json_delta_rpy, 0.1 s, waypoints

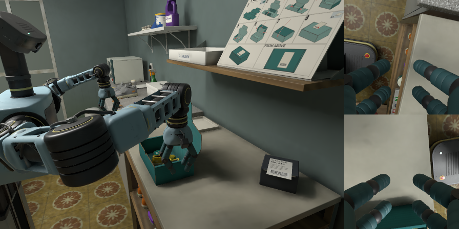R 465 -273 1041, 0 0 -100, -99 17 0, 25, tips 19 -21 131, 19 21 131, -19 21 131, -19 -21 131. L 344 381 1051, 8 4 -100, 98 17 8, 26, tips 18 21 131, 19 -21 131, -19 -21 131, -19 21 131. Base. Camera 244 -801 1403, 35 88 -33, 93 -38 -4

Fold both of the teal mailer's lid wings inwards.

{"right": {"position": {"x": 45.2, "y": 3.8, "z": 16.1}, "rotation": {"roll": -0.3, "pitch": -9.1, "yaw": 4.2}, "thumb": {"thumb_x": 0.0, "thumb_y": -0.2, "thumb_z": 0.0}, "index": {"index_x": 0.0, "index_y": -0.1, "index_z": 0.1}, "middle": {"middle_x": 0.0, "middle_y": 0.6, "middle_z": 0.1}, "ring": {"ring_x": 0.0, "ring_y": 0.1, "ring_z": 0.1}}, "left": {"position": {"x": 42.6, "y": -24.8, "z": 5.0}, "grip": 0.22, "thumb": {"thumb_x": 0.0, "thumb_y": -0.1, "thumb_z": 0.0}, "index": {"index_x": 0.0, "index_y": -0.2, "index_z": 0.4}, "middle": {"middle_x": 0.0, "middle_y": 0.1, "middle_z": 0.7}, "ring": {"ring_x": 0.0, "ring_y": 0.2, "ring_z": 0.4}}}
